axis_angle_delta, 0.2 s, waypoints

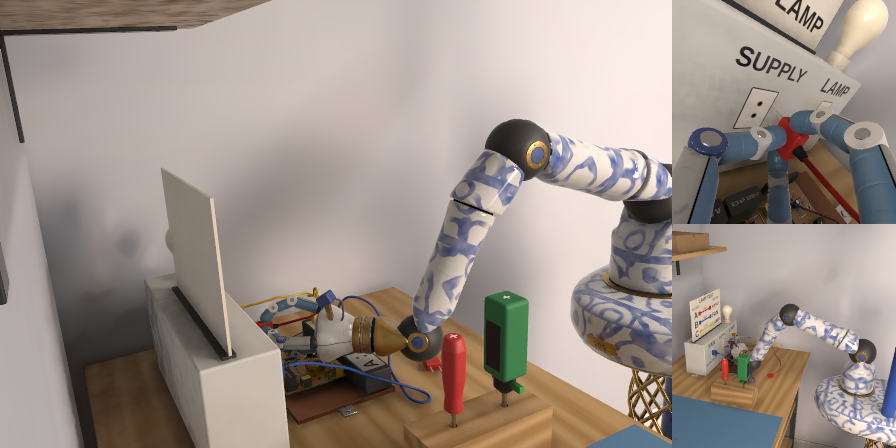R 745 -195 106, 78 -63 1, -63 -78 -2, 14, tips 0 -7 140, 18 4 144, -19 5 144. Base. Camera 1015 659 520, -42 -87 -26, -89 45 -6

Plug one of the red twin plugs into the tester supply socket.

position: 0.9 0.2 -0.5; rotation: 0.00 0.01 1.00 1.0; gripper: 0.1; thumb: 0.0 0.2 -0.1; index: -3.2 -0.6 -2.0; middle: 3.2 -0.7 -2.0
base: 0.0 0.0 0.0
